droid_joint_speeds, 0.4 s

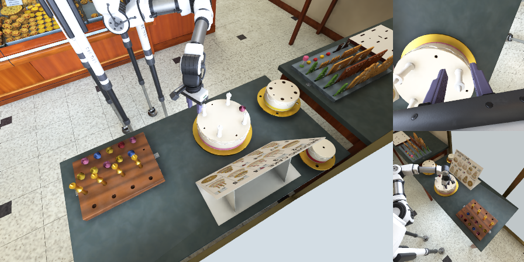R joints -57 98 95 112 85 84 28, 702 17 189, -1 2 -100, -99 -14 0, 40. Torso joints 687. Base. Camera 1110 -323 825, -42 35 -84, 68 73 -3

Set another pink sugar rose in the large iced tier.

[0.35, -0.04, 0.10, 0.32, 0.12, -0.09, -0.68, 0.63, 0.000, 0.000, 0.000, 0.000]
